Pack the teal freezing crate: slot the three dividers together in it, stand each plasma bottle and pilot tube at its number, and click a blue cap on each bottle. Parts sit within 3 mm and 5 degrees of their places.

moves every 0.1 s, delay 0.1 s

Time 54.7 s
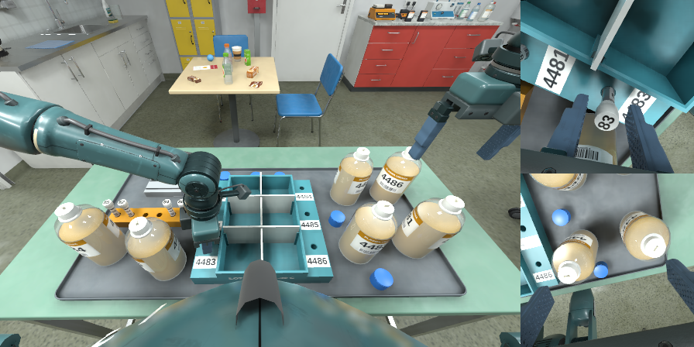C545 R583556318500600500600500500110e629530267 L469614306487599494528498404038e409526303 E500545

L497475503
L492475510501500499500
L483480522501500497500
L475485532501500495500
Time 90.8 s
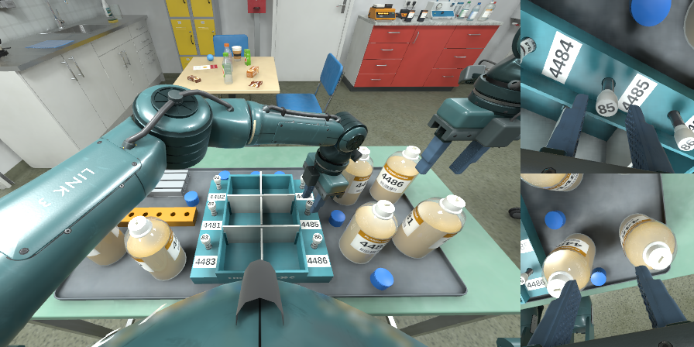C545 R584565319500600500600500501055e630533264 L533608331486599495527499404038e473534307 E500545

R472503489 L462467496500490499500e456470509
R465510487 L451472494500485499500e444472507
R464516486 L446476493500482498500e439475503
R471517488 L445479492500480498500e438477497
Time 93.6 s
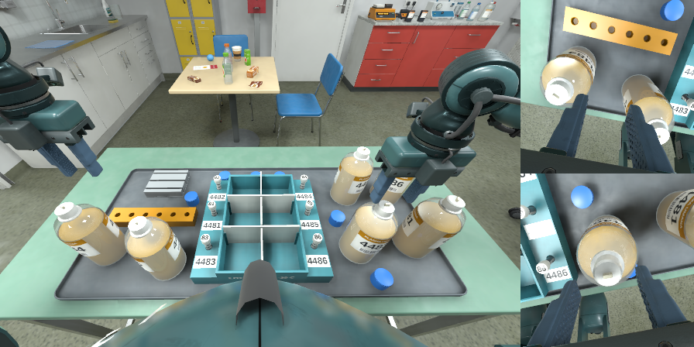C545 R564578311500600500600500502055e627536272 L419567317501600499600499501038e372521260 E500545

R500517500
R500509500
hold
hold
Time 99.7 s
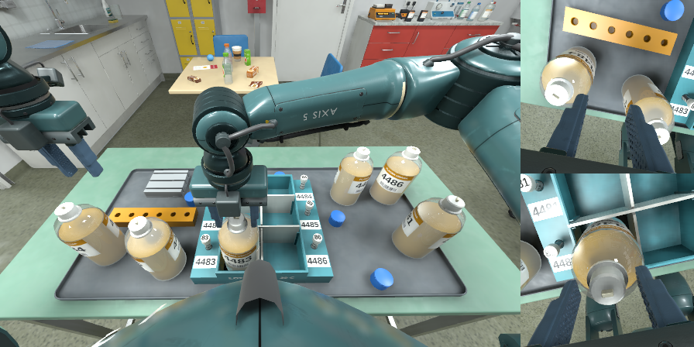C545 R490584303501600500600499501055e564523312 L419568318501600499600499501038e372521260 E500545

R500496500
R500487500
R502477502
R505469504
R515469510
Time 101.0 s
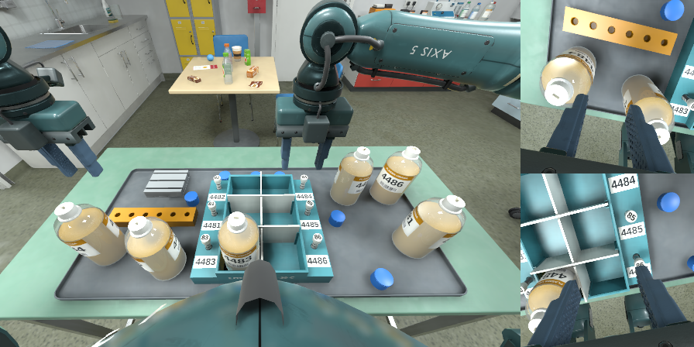C545 R524567326500600500600500501055e595520302 L419568318501600499600499501038e372521260 E500545

R550498534
R550499534
R551500534
R550502533
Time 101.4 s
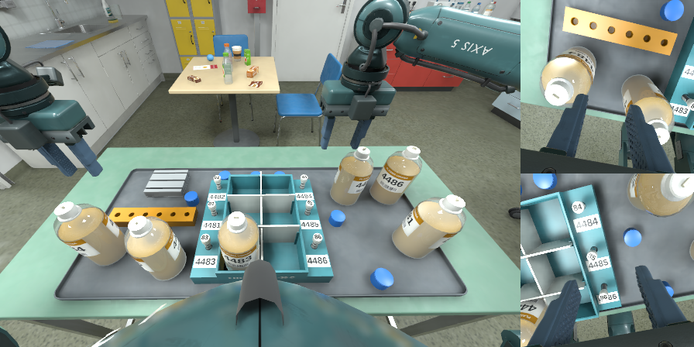C545 R546566340500600500600500501055e605523296 L419567318501600499600499501038e372521260 E500545

R547507531
R539512526
R524516517e503504498
R511514508
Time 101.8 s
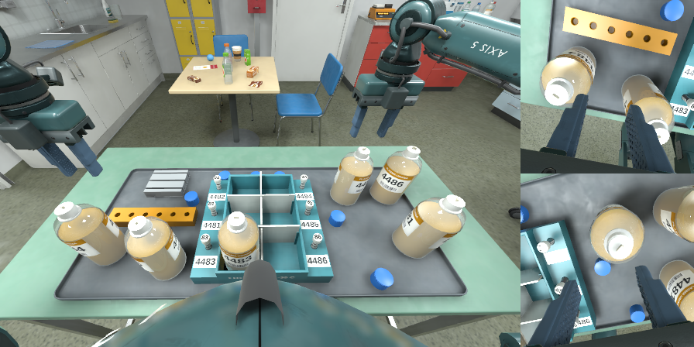C545 R566568353499600499600501501055e609526293 L419567318501600499600499501038e372521260 E500545

R503507503
hold
hold
hold
hold
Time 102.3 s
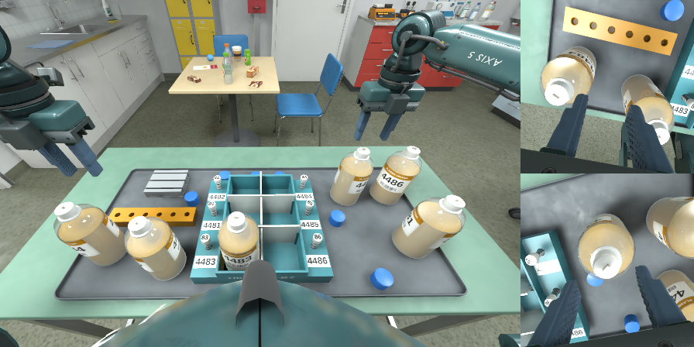C545 R569572356500600500600500501055e609527293 L419567318501600499600499501038e372521260 E500545

R499500500
hold
R499500500
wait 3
R500506500
R500514500
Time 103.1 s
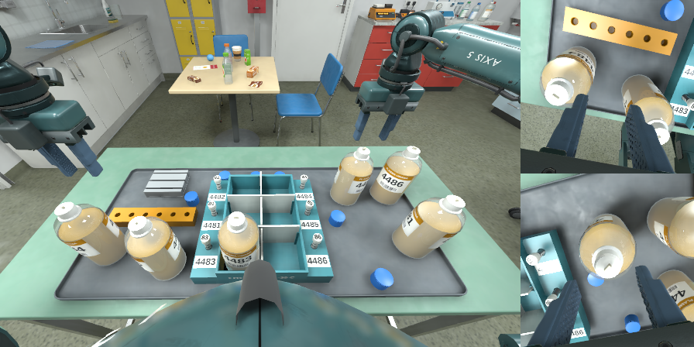C545 R569572356500600500600500501055e609527293 L419567318501600499600499501038e372521260 E500545

R500522500
R501525500
R501523500
R500517500
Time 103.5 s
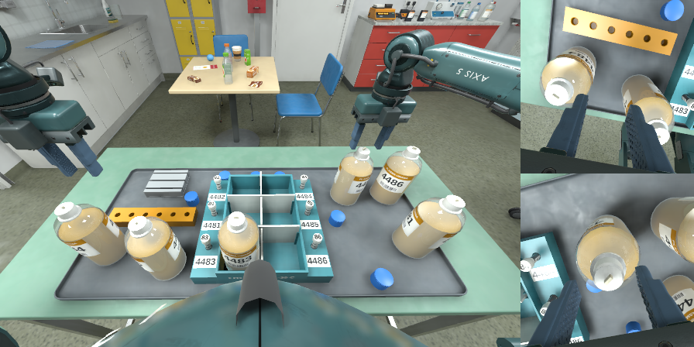C545 R569581356500600500600500501055e610531293 L419567318501600499600499501038e372521260 E500545

R500509500
hold
R500500500
hold
R500500500500500500460
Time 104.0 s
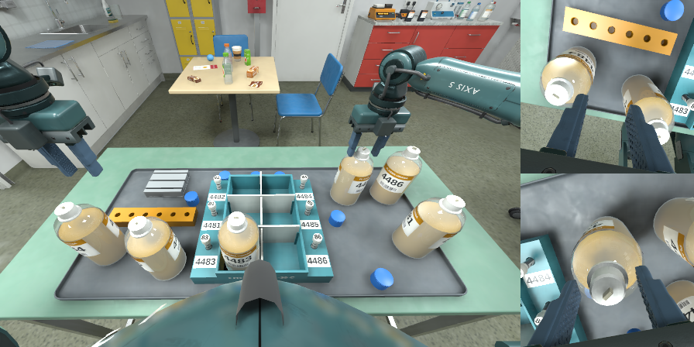C545 R569585356500600500600500501055e610533293 L419567318501600499600499501038e372521260 E500545

R500500500500500500460
R500500500500500500460
R500500500500500500460
hold
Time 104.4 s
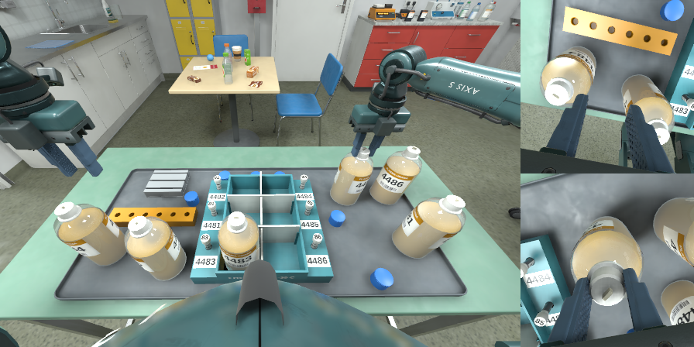C545 R569585356500600500600500501032e610533293 L419567318501600499600499501038e372521260 E500545

hold
R500498500
R500491500
R499480500
R499462501
R497448500
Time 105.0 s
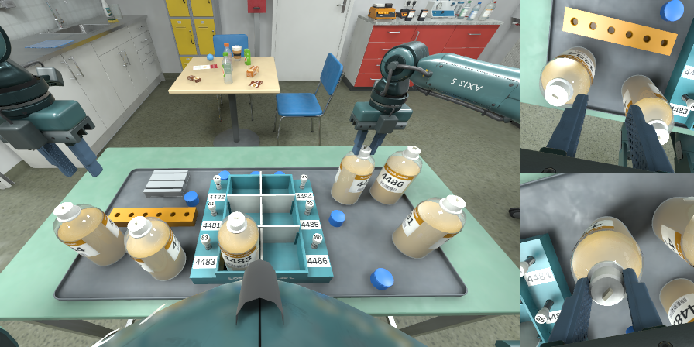C545 R569582355500600499600500501031e610531293 L419567317501600499600499501038e372521259 E500545

R487447499
R474455498
R459469498e479484512
R449481497e474485514
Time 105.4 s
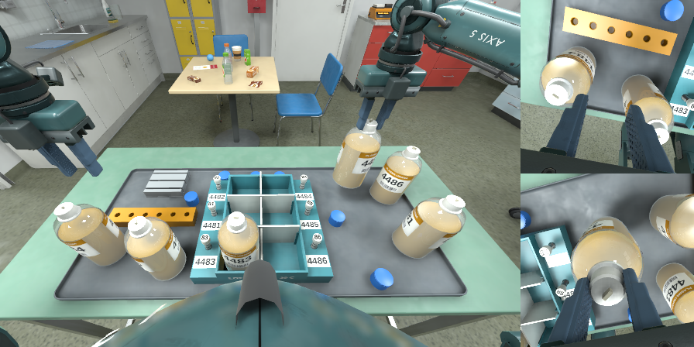C545 R563562355500600499600500501031e605524295 L419567318501600499600499501038e372521260 E500545

R443488496
R443490496
R443491496
R443492496
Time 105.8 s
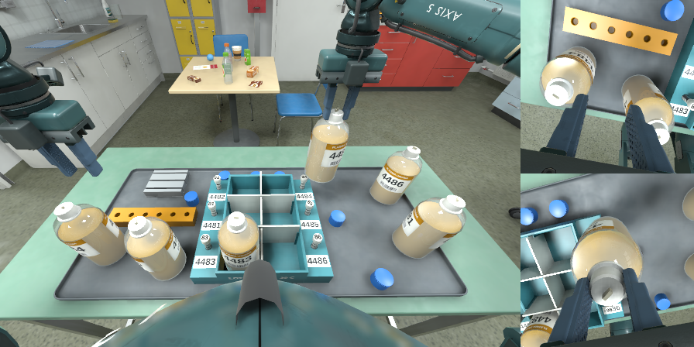C545 R540557354500600500600500501031e592519302 L419567317501600499600499501038e372521260 E500545

R443491496
R444491496
R444491496
R444492496
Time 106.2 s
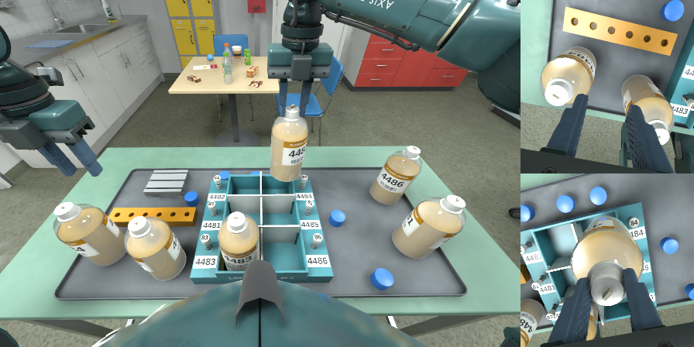C545 R516554352500600499600500501031e574516308 L419567317501600499600499501038e372521259 E500545

R448498496
R456505496
R472511498
R487513499
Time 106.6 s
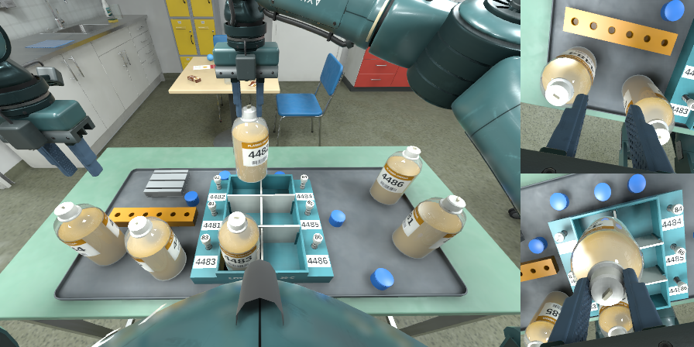C545 R493554351500600500600500501031e554516310 L419567318501600499600499501038e372521260 E500545

R497508499
R500501499
hold
hold
hold
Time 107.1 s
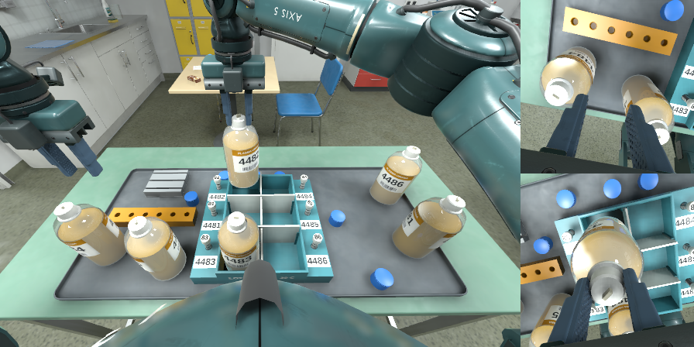C545 R489559350500600500600500501031e551518310 L419567318501600499600499501038e372521260 E500545

hold
R502497499
hold
hold
hold
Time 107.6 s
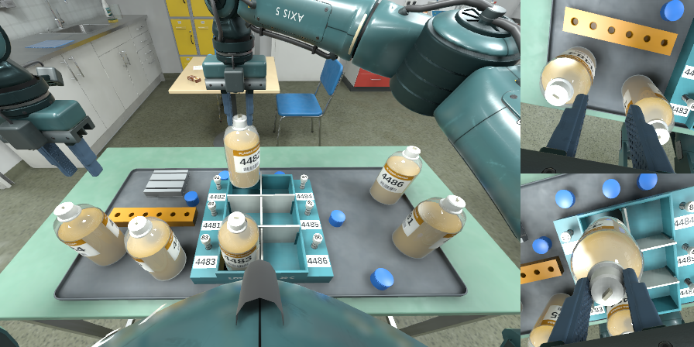C545 R490559350500600500600500501031e551518310 L419567317501600499600499501038e372521259 E500545

R499503500e502500499
R499510500e503503500
R500518499e504508502
R500524499e505511502
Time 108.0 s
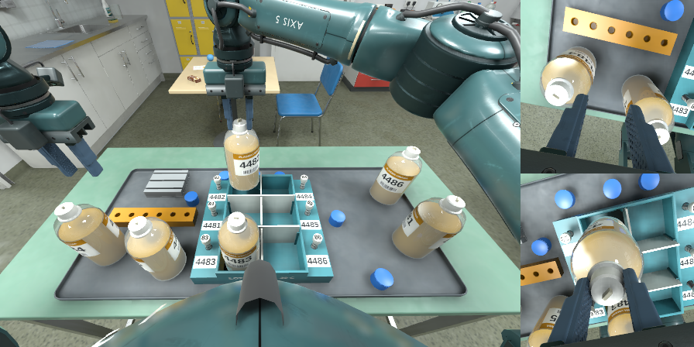C545 R490563351500600500600500501031e552519310 L419568318501600499600499501038e372521259 E500545

R500528499e503513503
R500529499e503515503
R500526499e502515503
R500523499e501512502
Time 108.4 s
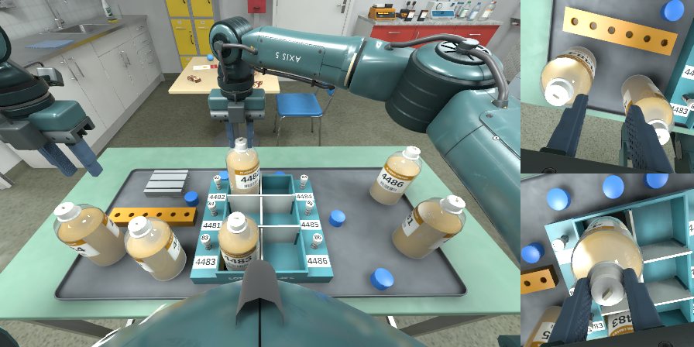C545 R490576350500600500600500501031e554525312 L419568317501600499600499501038e372521259 E500545

R500515500e500507501
R500508500e501504500
R500503500e500502500
Re500501500
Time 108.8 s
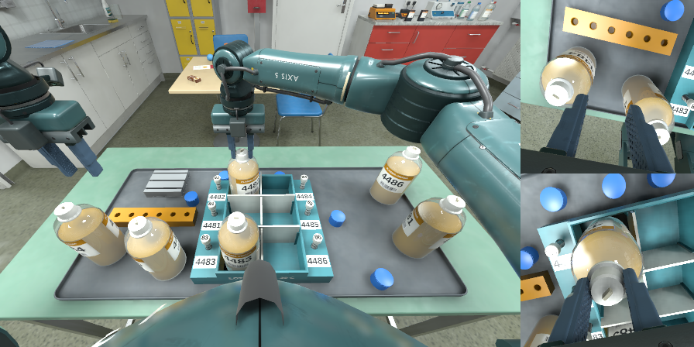C545 R490583351500600500600500501031e554529312 L419568317501600499600499501038e372521259 E500545

R500499499
R500499499
hold
R500498500
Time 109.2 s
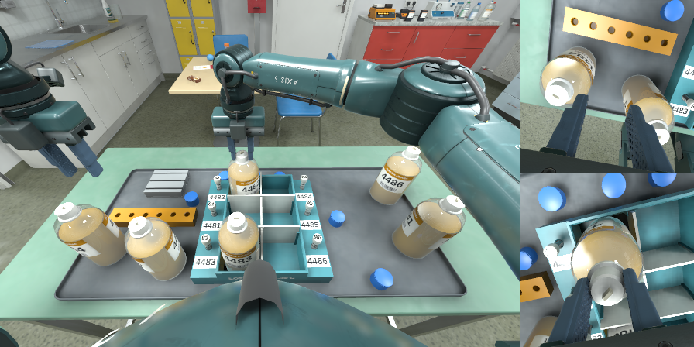C545 R490584351500600500600500501031e554530313 L419568317501600499600499501038e372521259 E500545

hold
hold
R500500500500500500523
hold
hold
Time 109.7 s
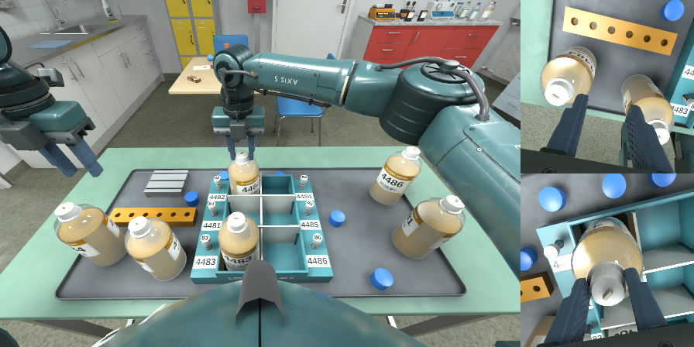C545 R490584351500600500600500501040e554530313 L419568318501600499600499501038e372521260 E500545

hold
hold
hold
R501496499
R501486500
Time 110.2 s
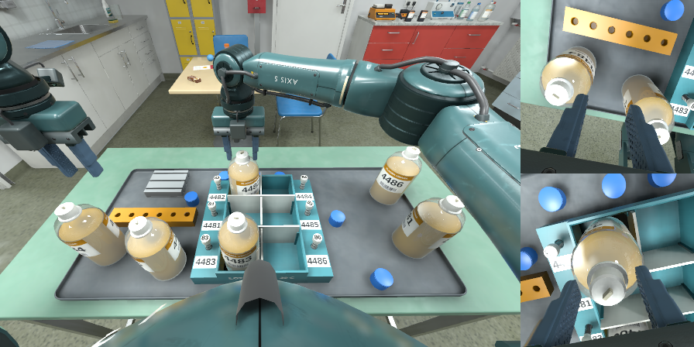C545 R490584351500600500600500501054e554530313 L419568318501600499600499501038e372521260 E500545

R502476500
R504469498
R516470494500501500500
R534477489500503500500e538485496
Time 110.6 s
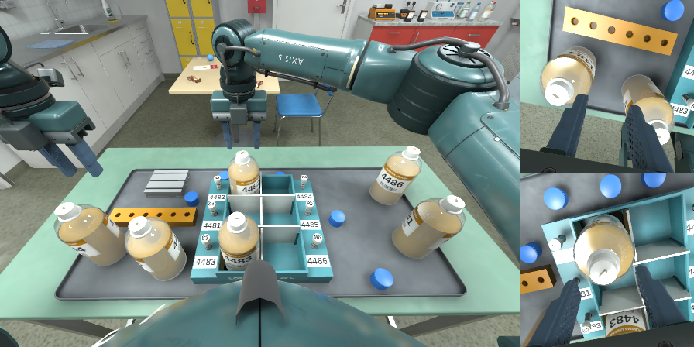C545 R492573350500600500600500501054e555526312 L419568318501600499600499501038e372521260 E500545

R548485486500505500500e552488493
R554492483500507500500 L501500500500499500500
R556496482500508500500 L500500500
R557498481499509500500
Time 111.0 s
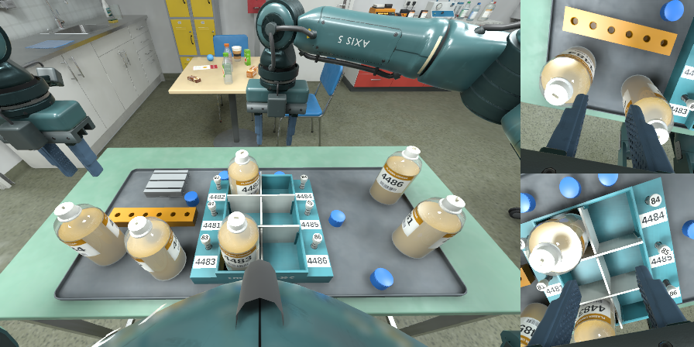C545 R512567343500600501600500493054e575520309 L419568318501600499600499501038e372521260 E500545

R557499481499509500500
R557499481499508500500
R557499481499508500500e549503469
R557499481499509500500e546503465
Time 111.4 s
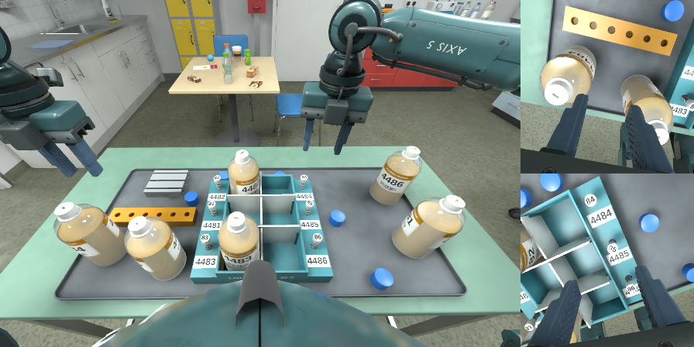C545 R537566335499600500598501480054e599522300 L419568318501600499600499501038e372521260 E500545

R557499482500509499500e542505463
R557499482500509499500e539507460
R557499482499508500500
R557499482499508500500
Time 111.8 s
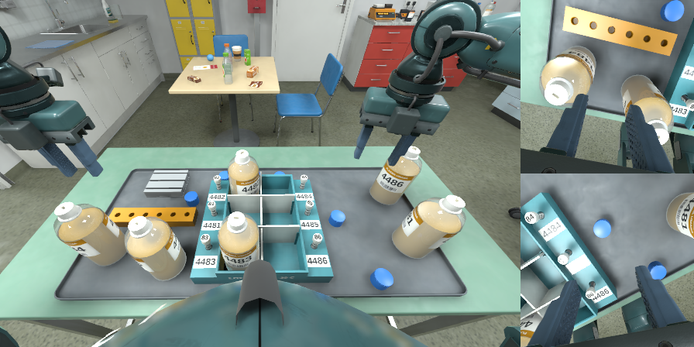C545 R562566327499600501594501467054e618524283 L419568318501600499600499501038e372521260 E500545

R556500482499508499500
R556500482500509499500
R555503482500508500500
R552509483500506500500
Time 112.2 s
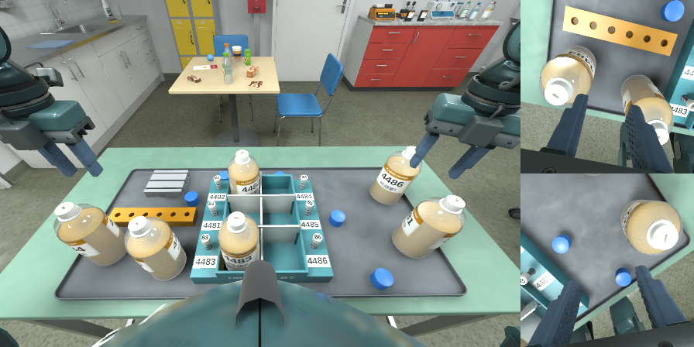C545 R586566319499600501590501456054e630529264 L419568318501600499600499501038e372521260 E500545

R541514487499504499500
R525516492
R511513496
R503506499
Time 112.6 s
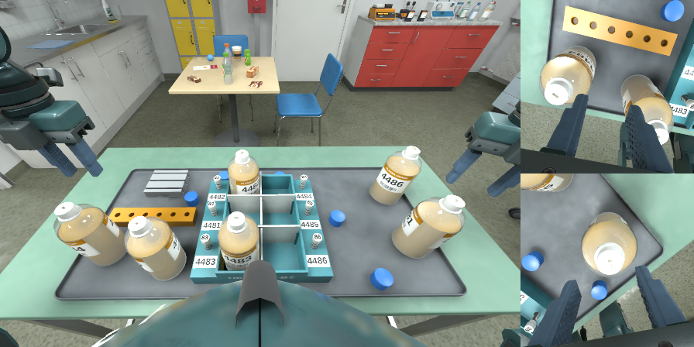C545 R601572314499600500587500451054e634534250 L419568318501600499600499501038e372521260 E500545

R500502500500500500500
hold
R500500500
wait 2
R499500501
hold
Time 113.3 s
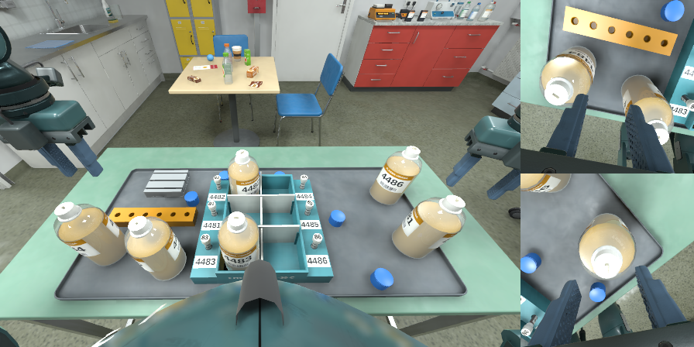C545 R602573314499600500587500451054e635535249 L419568318501600499600499501038e372521260 E500545

hold
hold
R500506500
R500514500
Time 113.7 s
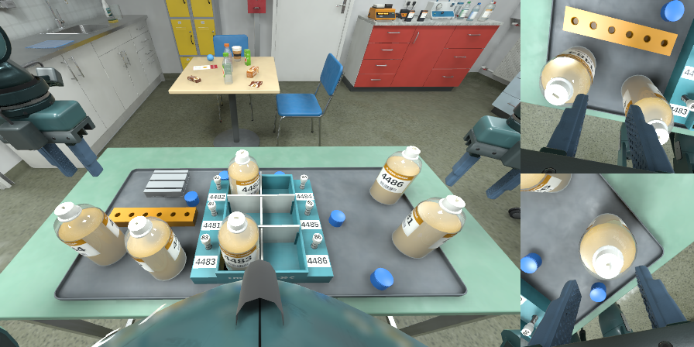C545 R601573314499600500587500451054e635535249 L419568318501600499600499501038e372521260 E500545

R500521500
R501525500
R500523500
R500517500
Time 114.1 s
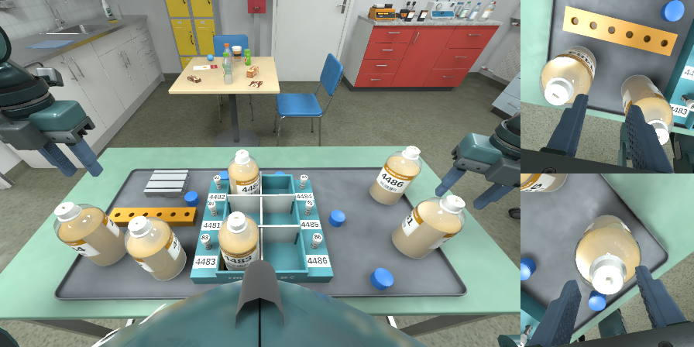C545 R601583314499600499587500451054e635536248 L419568318501600499600499501038e372521260 E500545

R500508500
hold
R500500500
hold
R500500500500500500460
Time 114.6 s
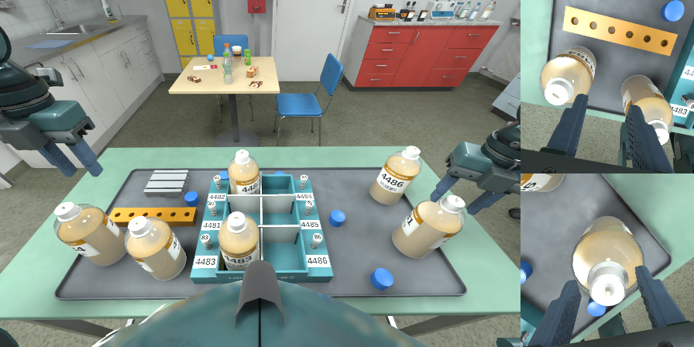C545 R601586315499600500587500451054e635537248 L419568318501600499600499501038e372521260 E500545

R500500500500500500460
R500500500500500500460
R500500500500500500460
R500500500500500500466
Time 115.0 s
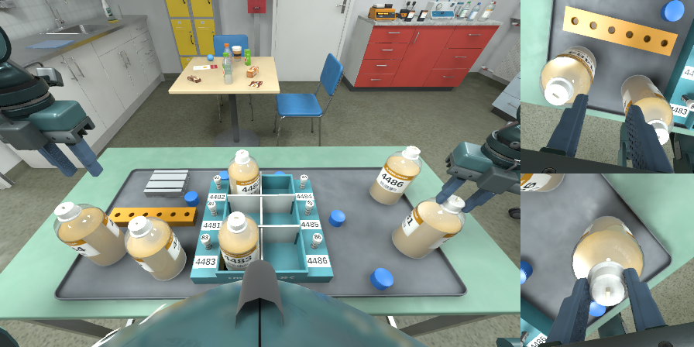C545 R601586314499600500587500451031e635537248 L419568318501600499600499501038e372521260 E500545

hold
R500498500
R500490500
R500478500
R499459501
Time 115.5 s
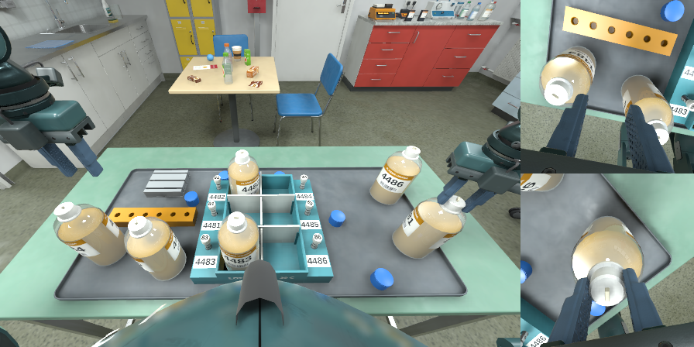C545 R601585314499600499587500451031e635537247 L419568317501600499600499501038e372521259 E500545

R499443501
R499436501e497485510
R499438500
R494448500
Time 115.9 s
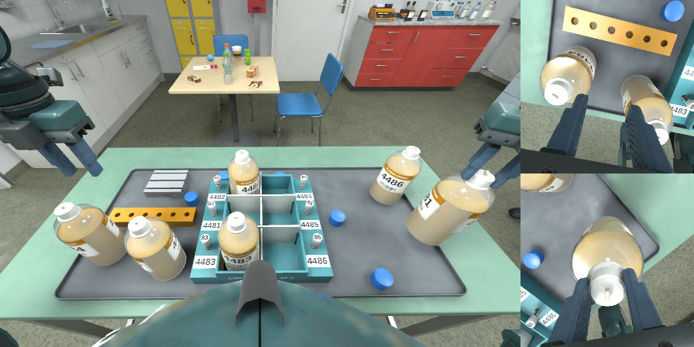C545 R601564314499600499588500452031e634533251 L419568318501600499600499501038e372521259 E500545

R489460501e494481513
R482467503e493474510
R467475504e490474516
R451484505e487477523
